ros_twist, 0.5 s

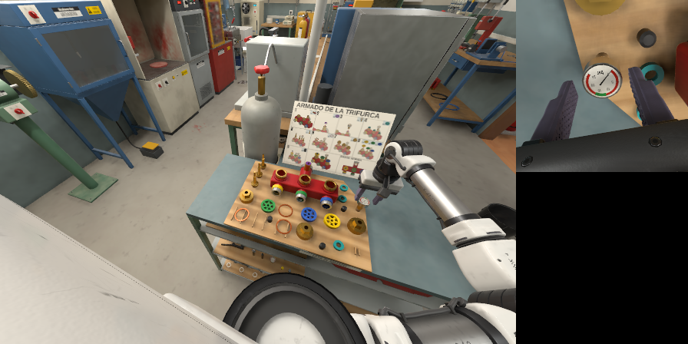R 742 -188 84, 0 -1 -100, -13 99 -1, 52. Base. Camera 244 32 613, 63 28 -72, 40 -92 0

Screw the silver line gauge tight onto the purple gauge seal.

twist: {linear: {x: 0.001, y: 0.001, z: -0.032}, angular: {x: 0.00, y: 0.00, z: 0.00}}
gripper: {position: 0.033}
cmd_vel: {linear: {x: 0.000, y: 0.000}, angular: {z: 0.000}}
